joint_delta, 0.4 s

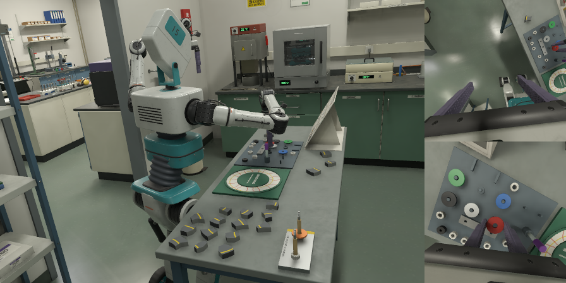R joints 68 41 -62 92 -106 103 97, 504 -237 890, 1 0 -100, -78 -62 -1, 49. L joints 157 24 -137 66 -35 108 -155, 438 243 1277, 0 0 -100, 0 -100 0, 128. Torso joints 345. Base. Camera -937 -1218 1519, 68 66 -32, 67 -73 -10

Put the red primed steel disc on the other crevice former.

R517687510618592502457492 L500501500502500499500500 B500500500
